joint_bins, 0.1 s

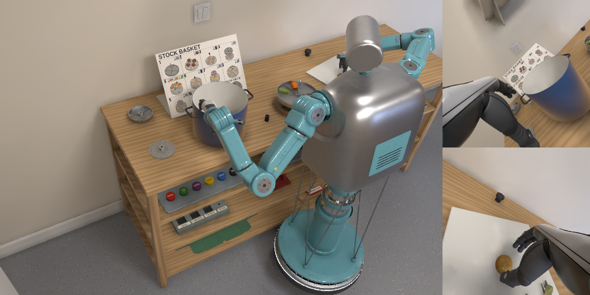R joints 106 66 -122 106 45 -61 92, 521 -415 892, 0 0 -100, 83 -55 0, 56, tips 15 11 125, 21 82 125, 4 82 125. L joints -12 44 81 122 90 -97 -18, 292 520 1092, 34 -6 -94, -92 16 -34, 96, tips 15 12 123, 21 -106 124, 4 -106 125. Torso joints 297. Base. Camera -748 1096 2128, 61 -37 -70, -50 -87 3

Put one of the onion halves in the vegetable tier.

124 126 128 126 125 130 131 149 128 128 128 128 128 128 128 128 128 128 128 128 128 128 128 128 255 128 128 128 128 128 128 128 128 128 128 128 128 128
